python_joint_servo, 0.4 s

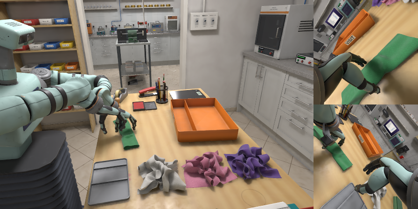R joints 111 86 -88 128 -118 68 -145, 468 -192 1051, 0 0 -100, 94 34 0, 44, tips 13 11 104, 18 68 106, 3 68 105. L joints 84 30 -65 105 90 -127 139, 502 2 933, -3 0 -100, -98 -19 3, 72, tips 13 3 105, 18 -82 106, 4 -82 105. Torso joints 214. Base. Camera 555 -868 1448, 11 90 -41, 99 -13 -3
right.servo_j([1.939, 1.510, -1.528, 2.242, -2.057, 1.180, -2.535])
right.gripper.move(0.044)
right.move_thumb(0.013, 0.011, 0.104)
right.move_index(0.018, 0.068, 0.106)
right.move_middle(0.003, 0.068, 0.105)
left.servo_j([1.462, 0.527, -1.139, 1.825, 1.573, -2.214, 2.429])
left.gripper.move(0.072)
left.move_thumb(0.013, 0.003, 0.105)
left.move_index(0.018, -0.082, 0.106)
left.move_middle(0.004, -0.082, 0.105)
torso.move(0.214)
base.move(0.000, 0.000, 0.000)

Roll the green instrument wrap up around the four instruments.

right.move_middle(0.004, 0.068, 0.106)
left.servo_j([1.449, 0.524, -1.144, 1.823, 1.553, -2.204, 2.423])
left.move_index(0.018, -0.082, 0.105)
